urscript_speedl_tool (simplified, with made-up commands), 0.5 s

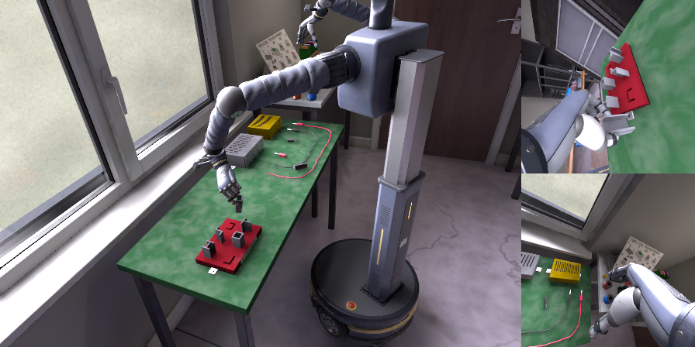R 195 392 1723, 0 100 0, -62 0 78, 96, tips 15 -12 123, 21 106 124, 4 106 125, -13 107 122, -28 104 102. L -157 791 1046, 48 88 -2, 3 1 100, 20, tips 15 -22 124, 15 -68 125, 7 -45 62, -10 -43 56, -22 -42 51. Base. Camera 892, -4 55 84, 100 8 0

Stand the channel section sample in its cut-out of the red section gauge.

right: speedl(in_tool([0.000, 0.000, 0.000, 0.00, 0.00, 0.00]), a=5)
right: rq_move(0)
right: set_thumb([0.000, 0.000, 0.000])
right: set_index([0.000, 0.000, 0.000])
right: set_middle([0.000, 0.000, 0.000])
right: set_ring([0.000, 0.000, 0.000])
right: set_little([0.000, 0.000, 0.000])
left: speedl(in_tool([0.055, -0.102, -0.018, 0.32, -0.25, 0.51]), a=5)
left: rq_move(242)
left: set_thumb([0.000, 0.000, 0.000])
left: set_index([0.000, 0.000, 0.000])
left: set_middle([0.000, 0.000, 0.000])
left: set_ring([0.000, 0.000, 0.000])
left: set_little([0.000, 0.000, 0.000])
set_base([0.000, 0.000, 0.000])
